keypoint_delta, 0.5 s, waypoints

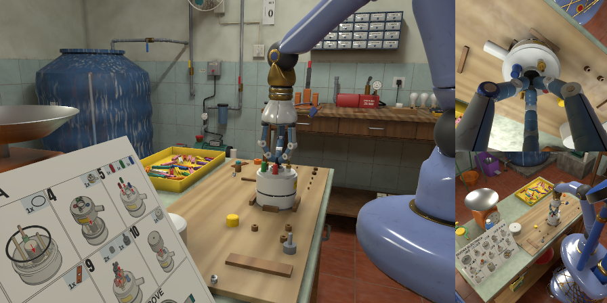R 132 229 853, 0 100 1, -29 0 -96, 7, tips 0 -11 145, 10 6 145, -10 5 145. Base. Camera 371, 0 25 97, 100 -1 0

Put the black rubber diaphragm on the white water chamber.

R500500500503500508497500492t500494500i505503500m495503500 B500500500
